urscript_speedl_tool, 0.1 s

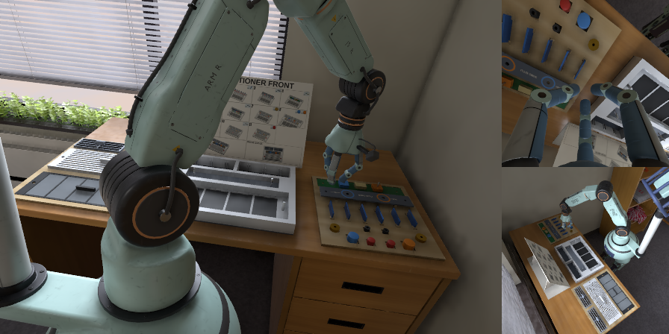R 259 428 640, 0 100 0, -100 0 9, 21, tips 0 -19 146, 16 9 146, -16 9 146. Base. Camera 562, 4 54 84, 100 -7 0

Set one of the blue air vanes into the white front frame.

speedl(in_tool([0.000, -0.019, 0.064, 0.00, 0.00, 0.00]), a=5)
rq_move(216)
set_thumb([0.000, 0.000, 0.000])
set_index([0.000, 0.000, 0.000])
set_middle([0.000, 0.000, 0.000])
set_base([0.000, 0.000, 0.00])
